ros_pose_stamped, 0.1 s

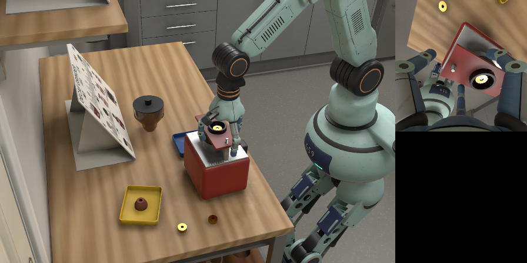R 427 39 201, 0 -1 -100, -2 -100 1, 105, tips 0 -60 146, 52 30 147, -52 30 147. Base. Camera 895 928 1002, -31 -73 -61, -92 38 2
pose: {position: {x: 0.4275, y: 0.0386, z: 0.2013}, orientation: {x: 1.000, y: -0.008, z: 0.000, w: 0.005}}
gripper: {position: 0.1045}
thumb: {thumb_x: 0.0000, thumb_y: -0.0598, thumb_z: 0.1464}
index: {index_x: 0.0525, index_y: 0.0301, index_z: 0.1469}
middle: {middle_x: -0.0525, middle_y: 0.0302, middle_z: 0.1468}
base: {forward: 0.0000, left: 0.0000, turn_left: 0.000}

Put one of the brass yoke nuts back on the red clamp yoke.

pose: {position: {x: 0.4286, y: 0.0414, z: 0.2223}, orientation: {x: 1.000, y: 0.000, z: 0.000, w: 0.005}}
gripper: {position: 0.0824}
thumb: {thumb_x: 0.0000, thumb_y: -0.0477, thumb_z: 0.1464}
index: {index_x: 0.0425, index_y: 0.0251, index_z: 0.1469}
middle: {middle_x: -0.0425, middle_y: 0.0242, middle_z: 0.1468}
base: {forward: -0.0001, left: 0.0000, turn_left: 0.000}
